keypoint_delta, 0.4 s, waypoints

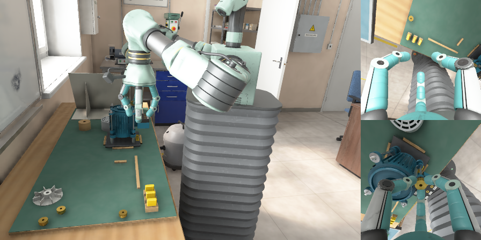R -211 376 1195, 0 100 0, 98 0 20, 19, tips 0 -17 145, 15 7 145, -15 9 145. L -106 260 703, 0 100 0, -92 0 40, 49, tips 0 32 147, 28 -16 146, -28 -16 147. Base. Camera 576, 2 36 93, 100 -6 0

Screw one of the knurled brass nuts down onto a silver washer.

R501501499522500526477500474t499508496i488498495m509491494 L500500500500501499500500499t500500500i500500500m500500500 B500500500
